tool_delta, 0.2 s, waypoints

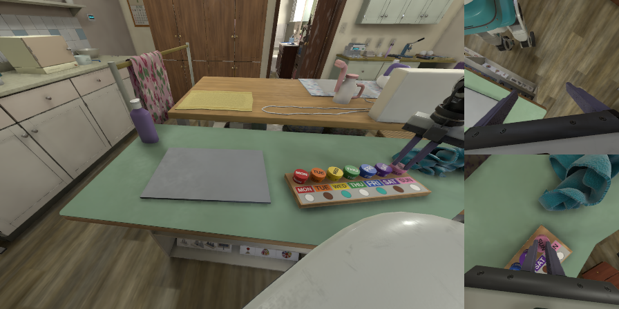R 589 365 390, 1 100 3, 62 1 -78, 19. L -392 185 40, 0 100 0, -85 0 -52, 128. Head -32 40. Camera 1364, 0 64 77, 100 0 0

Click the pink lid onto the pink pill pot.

R497503523499497500500 L499496499500500500500 E501501
